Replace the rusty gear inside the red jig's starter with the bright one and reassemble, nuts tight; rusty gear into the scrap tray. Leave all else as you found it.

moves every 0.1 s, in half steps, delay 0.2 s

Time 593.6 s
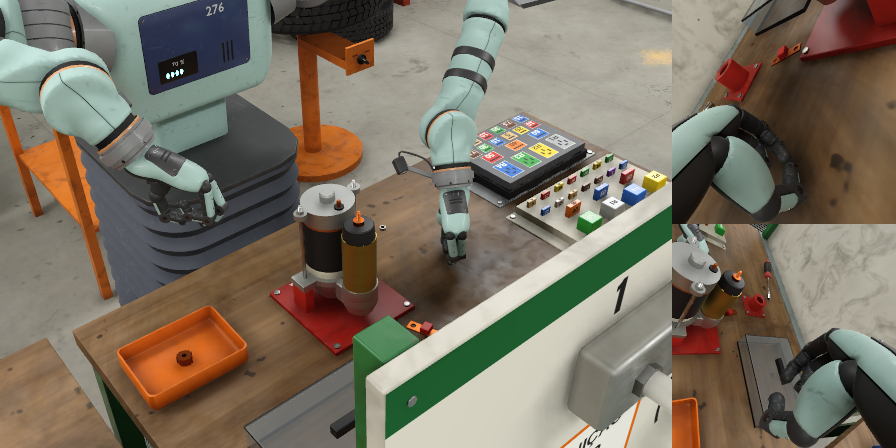C537 R455643428500600500598499481006t514526591i515553592m505536562e362579442 L541705487500600500485500599001t515472591i516453592m505463557e559618566

L498494502m500500498
L498488502
L494474499498504498500
L488456498500510498500m500499498
L477436494500520500500
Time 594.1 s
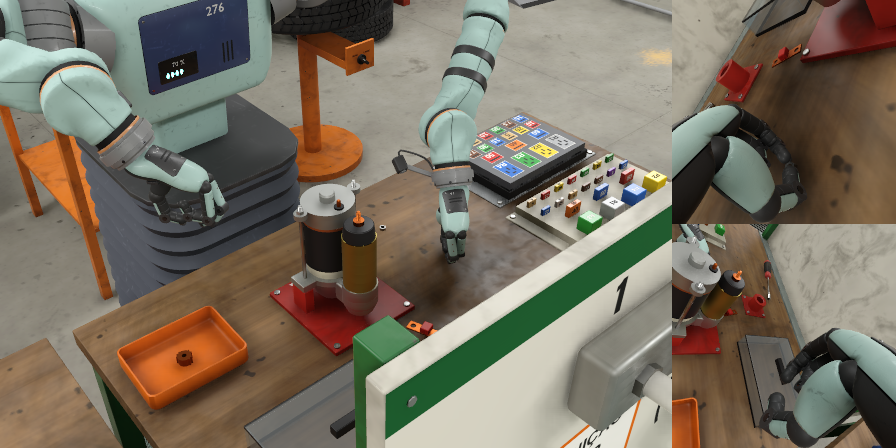C537 R455643428500600500598500481006t514526591i515553592m505536562e362579442 L540704487500600500485500599001t515472591i516453592m505463555e559616567

L467422490500530502500
Re500500498 L456412487500540500500e483406472
L448410486502546500500
L448410484502546500500e460388454
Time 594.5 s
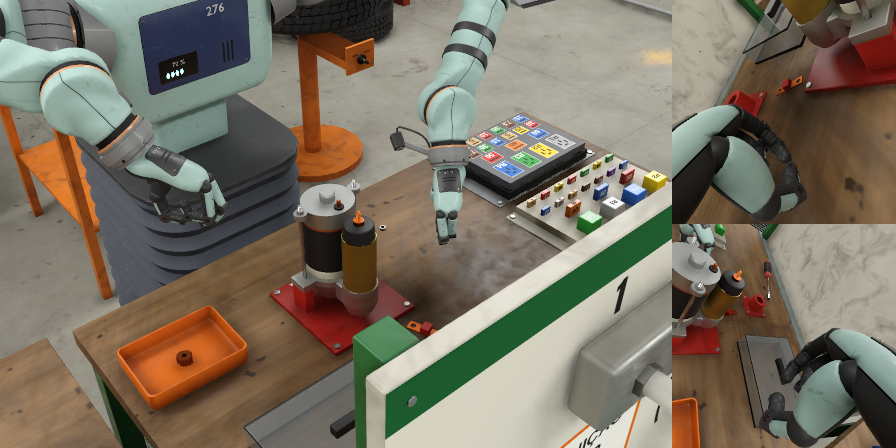C537 R455642428500600500598500481006t514526591i515553592m505536562e362579442 L535690485500600500503500600001t515472591i516453592m505462553e557601564

L452412483500542500500e468422476
L450412482500544500500
L446410484500548500500
L440418484500554502500
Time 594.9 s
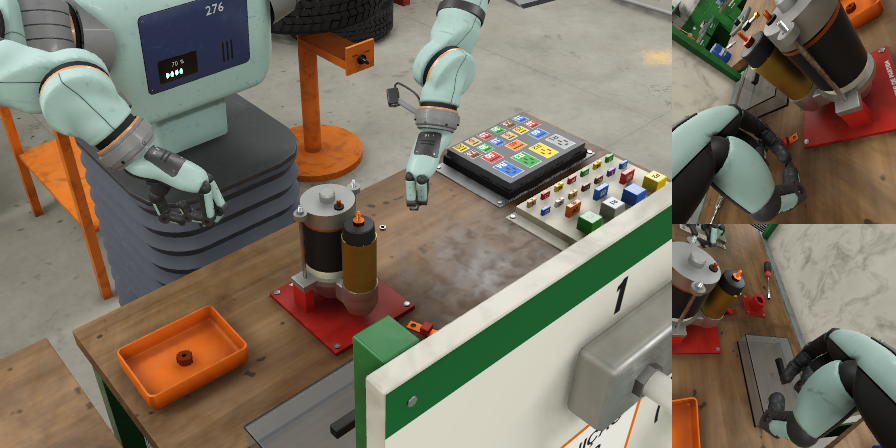C537 R455643428500600500598500481006t514526591i515553592m505536562e362579442 L524671481501600500536500593001t515472591i516453592m505462553e552584560

L434432481502560502500
L433458479502562502500
L437484480500556502500e495532442
L454500485500542502500e493524452
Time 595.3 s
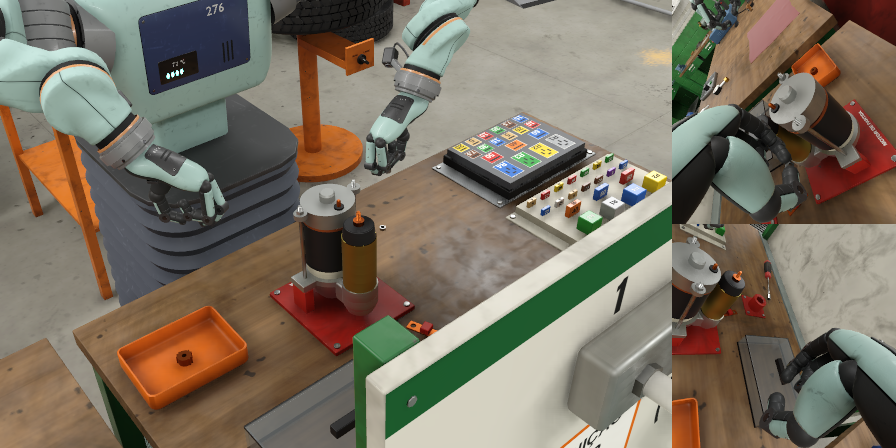C537 R455642428500600500598500481006t514526591i515553592m505536562e362579442 L511655477501600500571499570001t515472591i516453592m505462553e552589555

L473508493500526502500
L488508500
L495500503498502500500
hold
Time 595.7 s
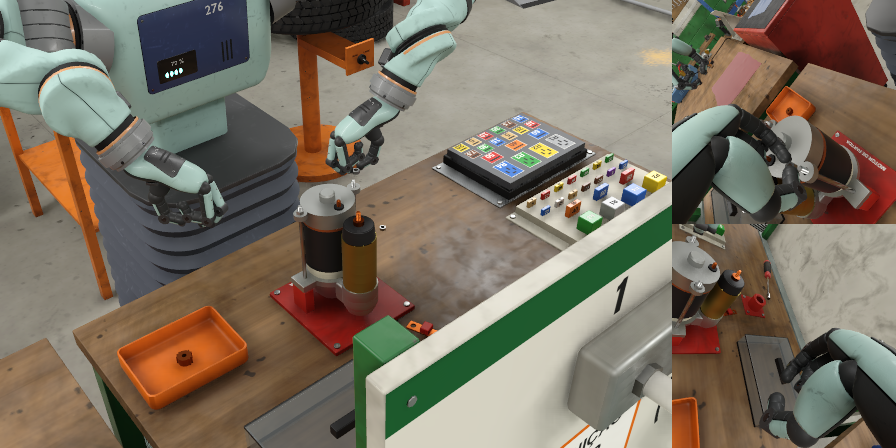C537 R455643428501600500598499481006t514526591i515553592m505536562e362579442 L502656474500600500588500548001t515472591i516453592m505462553e551593548

hold
L500500502
hold
L500502502
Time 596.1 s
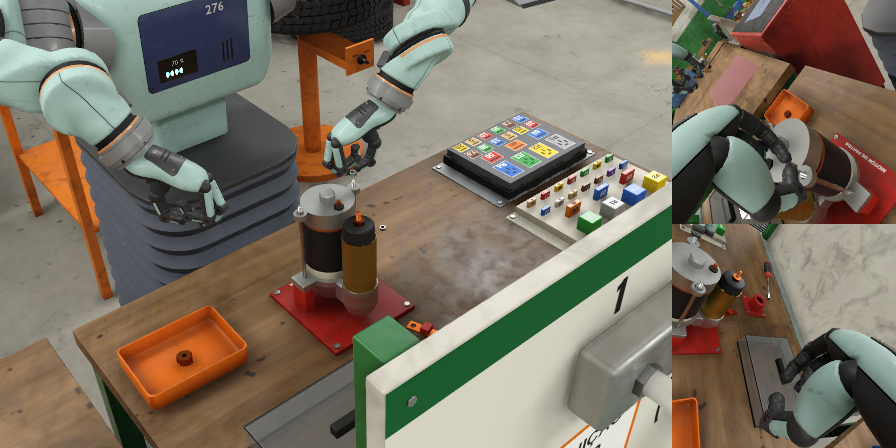C537 R455642428501600500598499481006t514526591i515553592m505536562e362579442 L502656474500600500588500548001t515472591i516453592m505462553e551593548

L502506502
L502508502
L500508502
L500508502
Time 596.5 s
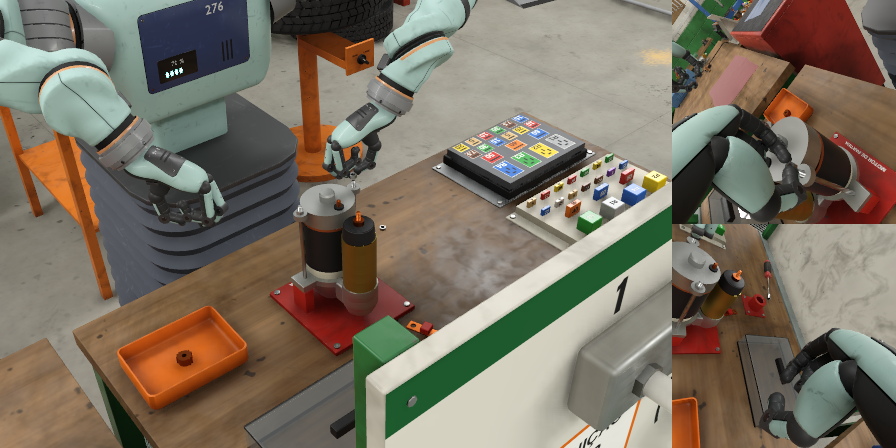C537 R455643428500600500598499481006t514526591i515553592m505536562e362579442 L502657474500600500588500548001t515472591i516453592m505462553e551594547

L499506504
L499504504
L500502502
hold
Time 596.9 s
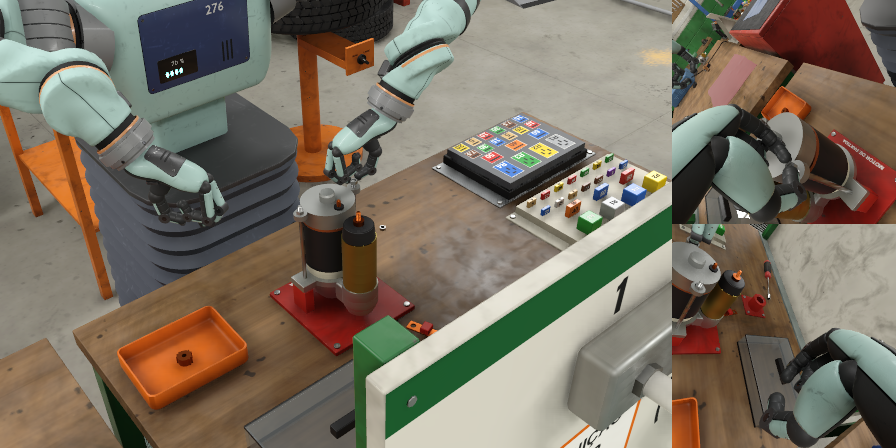C537 R455643428500600500598499481006t514526591i515553592m505536562e362579442 L502659474500600500588500548001t515472591i516453592m505462553e552595547

L500498502500508500500
L499498504500544500500
L497498504500578500500t501495497i500504498e492562454
L497498504500558500500t500498499i500502499
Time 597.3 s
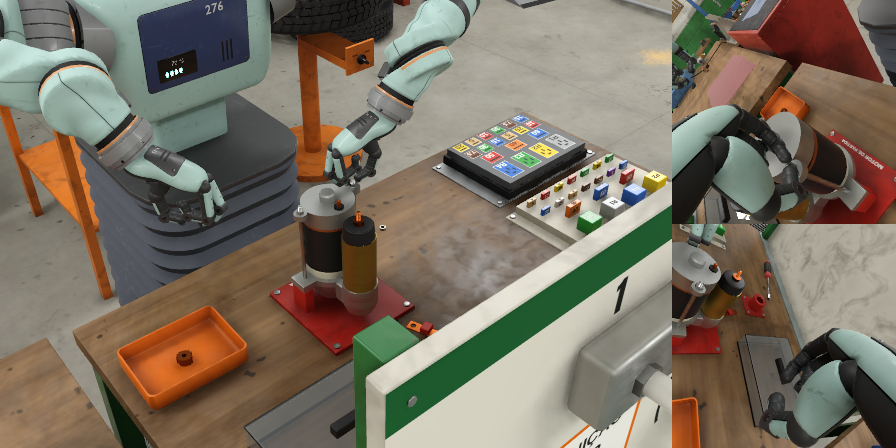C537 R455642428501600500598499481006t514526591i515553592m505536562e362579442 L502660474500600500591500542001t515471591i516453592m505462553e551598545

L500498502500522500500t500501500i500499500
Li500498500
Lt499502500i500497500
Lt500503500i500497500
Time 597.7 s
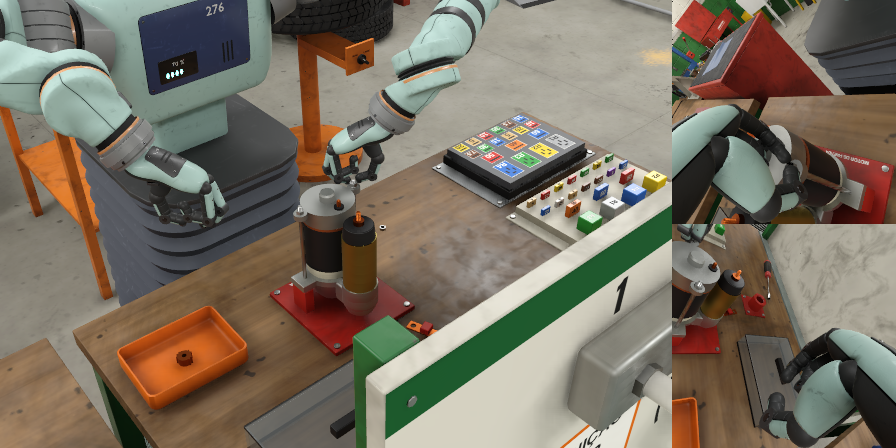C537 R455643428500600500598499481006t514526591i515553592m505536562e362579442 L502660474500600500600500510001t515472591i516453592m505462553e550604540

Lt499504500i499495500m500501503
Lt500502500m500500505
Lm500500505
Lt500499500m500500505
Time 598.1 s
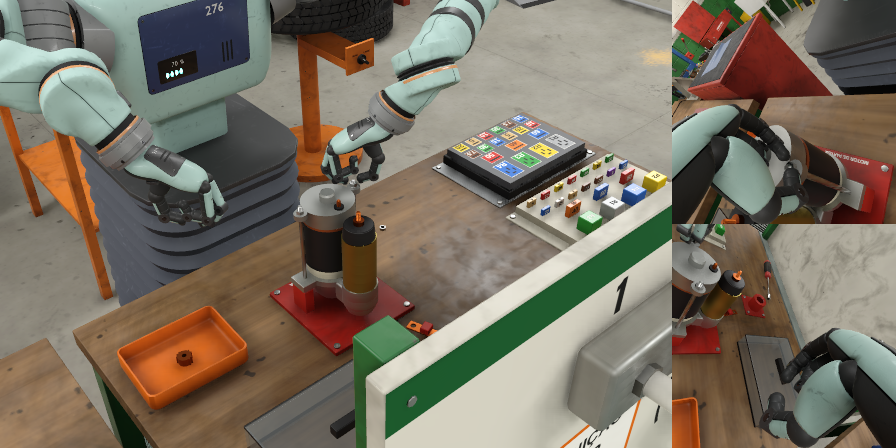C537 R455643428500600500598499481006t514526591i515553592m505536562e362579442 L502660474500600500600500510006t515475590i515449592m505463554e550604540

L499496504500492500500m500500504
L501498504500456500500m500501504
L503500505500416500500
L503498505498398500500
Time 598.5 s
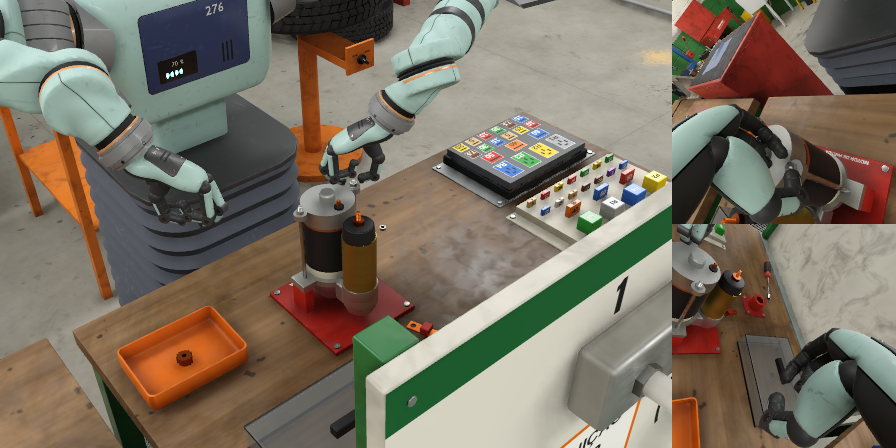C537 R455643428501600500598499481006t514526591i515553592m505536562e362579442 L502660474500600500599500517007t515475590i515447592m505463560e552602543

L501496504498396500500
L498496502498410500500e465396503
L498496502498426502500e450396486
L498496502500434502500e468444488
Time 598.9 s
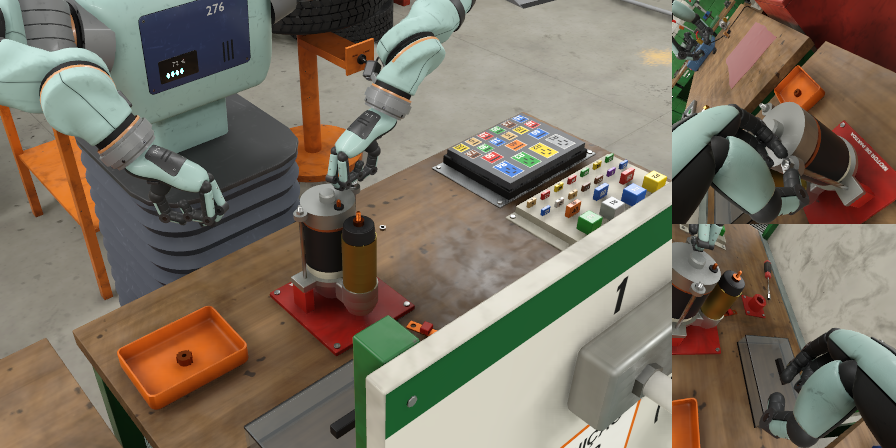C537 R455642428500600500598500481006t514526591i515553592m505536562e362579442 L503660474501600501561499579006t515474590i515447592m505464562e549585550

L497498504502426500500e496500489
L502498502500412500500
L504494501496402499500
L500496500498396500500
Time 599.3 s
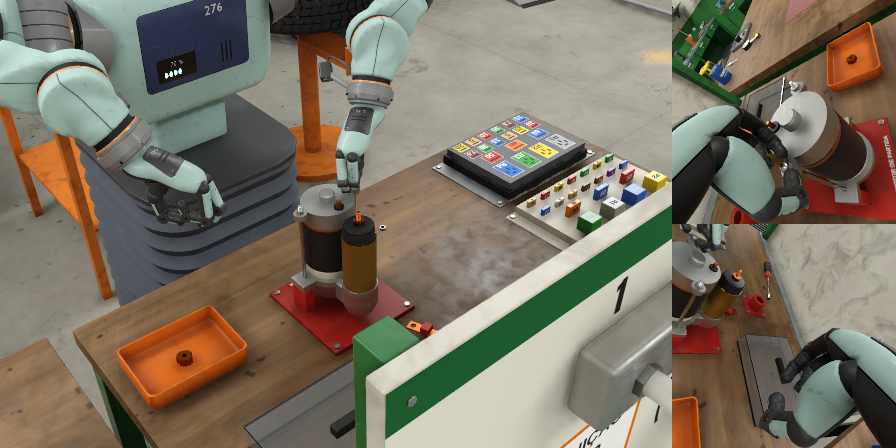C537 R455643428501600500598499481006t514526591i515553592m505536562e362579442 L503660474500600502511498599006t515474590i515447592m505464562e545579547

L498496500500394500500e427458425
L496496501500392498500
L498496502500392498500e386448425
L500496502500394498500
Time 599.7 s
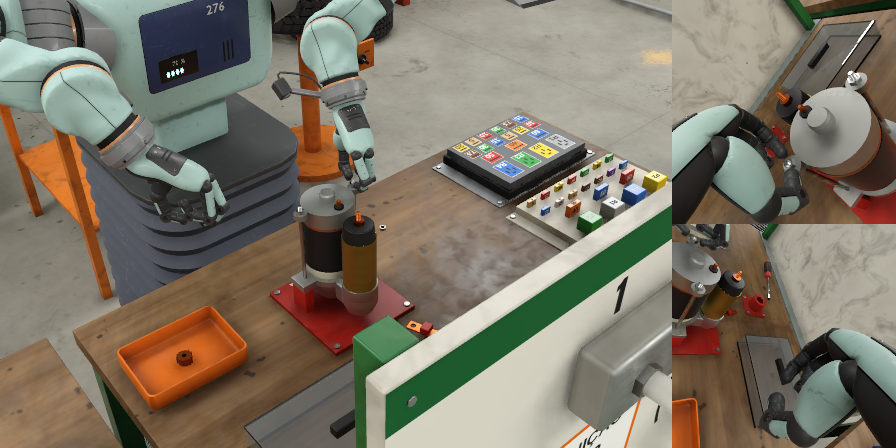C537 R455643428500600500598500481006t514526591i515553592m505536562e362579442 L503660474499600500438499579006t515474590i515447592m505464562e531572532

L501496504500392498500
L501498506502394498500i500501500e393486451
L499498504500422500500t500496500i501506500e409488466
L496496501500464500500
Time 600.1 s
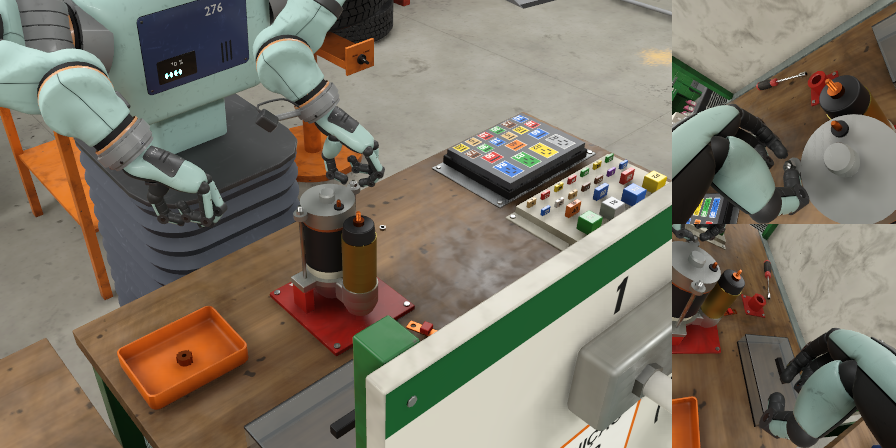C537 R455643428500600500598499481006t514526591i515553592m505536562e362579442 L503660474500600500401500511006t515474591i515447592m505464562e508565521

L498496502500490500500i501506500
Lt500497500
Li500501499
Lt500501500i500502499
